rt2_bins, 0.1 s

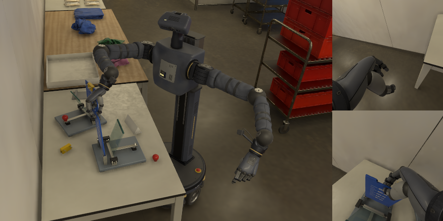R 680 30 1069, 18 37 -91, 90 -43 0, 1, tips 15 40 124, 23 56 125, 7 55 125, -10 43 55, -22 42 50. L 433 695 943, 9 -30 -95, -94 -33 1, 30, tips 15 -16 124, 15 -77 126, 7 -44 74, -10 -40 66, -22 -39 60. Base. Camera 1442 1094 1986, -64 -52 -56, -66 75 5

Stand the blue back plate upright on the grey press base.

0 129 129 127 127 129 128 255 128 128 128 128 128 128 128 128 128 128 128 128 128 128 128 128 128 128 128 128 128 176 128 128 128 128 128 128 128 128 128 128 128 128 128 128 128 128 128 128
